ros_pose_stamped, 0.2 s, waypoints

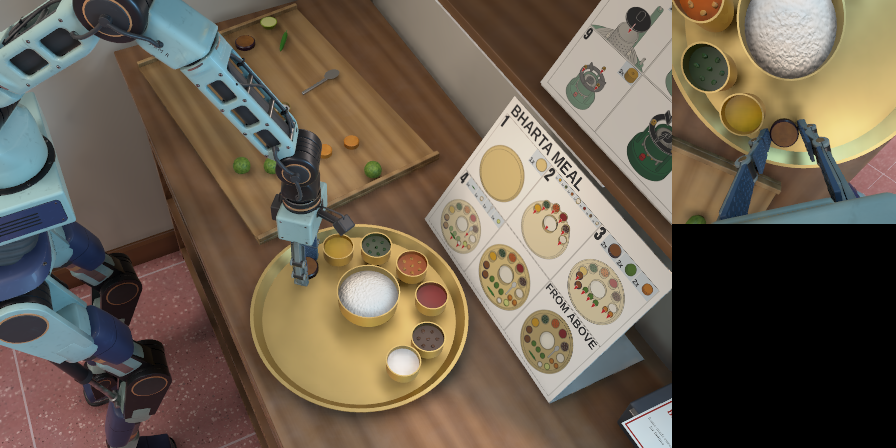R 450 -274 26, 0 0 -100, -65 -76 0, 49. Base. Camera 181 -1020 1151, 25 56 -79, 91 -41 -1
pose: {position: {x: 0.4497, y: -0.2738, z: 0.0259}, orientation: {x: -0.939, y: 0.343, z: -0.001, w: 0.001}}
gripper: {position: 0.0489}
base: {forward: 0.0000, left: 0.0000, turn_left: 0.000}

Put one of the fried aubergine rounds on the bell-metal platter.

pose: {position: {x: 0.4501, y: -0.2734, z: 0.0250}, orientation: {x: -0.939, y: 0.343, z: 0.003, w: 0.008}}
gripper: {position: 0.0548}
base: {forward: -0.0004, left: -0.0002, turn_left: 0.001}
